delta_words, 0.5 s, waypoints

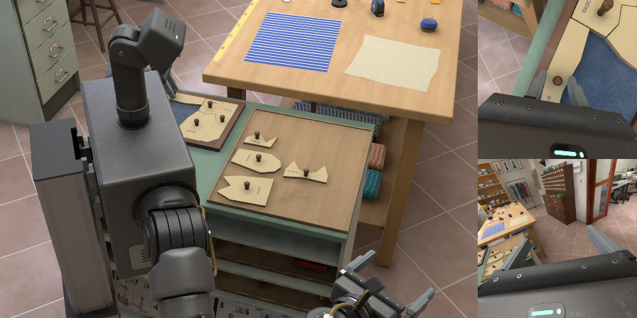R 275 839 672, 70 14 70, 71 -1 -71, 110. L -242 1251 1859, 41 91 -5, -11 0 -99, 42. Base. Camera 2087, 0 65 76, 100 0 0

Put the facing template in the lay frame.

R near 1 L right 24 up 48 near 7 cw 2 tipright 1 B500500500
